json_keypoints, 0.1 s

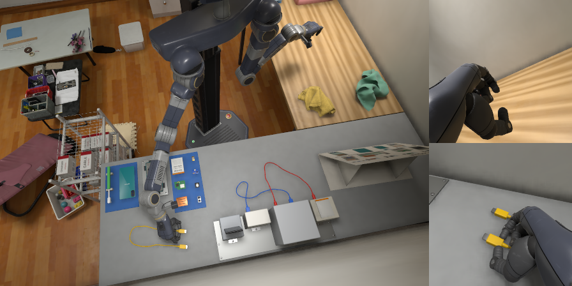R 485 -611 -4, 29 35 -89, 78 -63 0, 4, tips 19 32 107, 18 60 108, 7 44 66, -9 40 59, -21 40 53. L 158 560 188, 5 50 -87, -9 -86 -50, 16, tips 17 -25 106, 17 -69 108, 7 -43 74, -10 -40 66, -21 -39 59. Base. Camera 660 -530 1157, -33 25 -91, 63 78 -1
{"right": {"points": [451.0, -653.4, 103.3, 475.9, -603.5, -3.6, 495.0, -618.8, -3.6], "thumb": [18.8, 32.2, 106.5], "index": [18.1, 59.7, 107.8], "middle": [6.7, 43.5, 65.7], "ring": [-9.4, 39.6, 58.5], "little": [-21.0, 39.5, 53.3]}, "left": {"points": [152.2, 499.7, 291.7, 156.5, 544.0, 178.8, 159.7, 575.2, 197.0], "thumb": [16.5, -24.8, 106.2], "index": [16.9, -69.0, 107.9], "middle": [6.6, -43.2, 74.1], "ring": [-9.8, -40.3, 66.2], "little": [-21.0, -39.4, 59.4]}, "base": [0.0, 0.0, 0.000]}

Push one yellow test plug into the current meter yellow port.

{"right": {"points": [451.4, -654.3, 116.0, 477.7, -605.5, 9.1, 493.3, -618.1, 9.1], "thumb": [19.2, 46.6, 98.4], "index": [21.4, 44.7, 98.9], "middle": [6.7, 43.5, 63.7], "ring": [-9.4, 40.7, 57.5], "little": [-20.9, 40.6, 51.6]}, "left": {"points": [152.8, 498.9, 292.2, 157.0, 543.1, 179.2, 160.2, 574.5, 197.5], "thumb": [16.6, -24.6, 107.1], "index": [16.7, -69.1, 107.9], "middle": [6.6, -43.2, 74.2], "ring": [-9.8, -40.4, 65.6], "little": [-21.5, -39.3, 58.9]}, "base": [0.0, 0.1, 0.000]}
